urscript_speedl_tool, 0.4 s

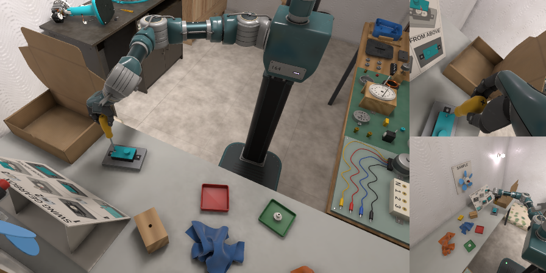R -307 653 610, 0 100 0, -93 0 37, 19, tips 16 27 125, 24 62 125, 6 60 125, -10 43 55, -22 41 50. Base. Camera 1645, 4 76 65, 100 -5 0

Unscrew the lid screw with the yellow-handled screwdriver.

speedl(in_tool([0.008, 0.003, 0.002, -0.01, 0.00, -2.03]), a=5)
rq_move(244)
set_thumb([0.000, 0.000, 0.000])
set_index([0.000, 0.000, 0.000])
set_middle([0.000, 0.000, 0.000])
set_ring([0.000, 0.000, 0.000])
set_little([0.000, 0.000, 0.000])
set_base([0.000, 0.000, 0.000])
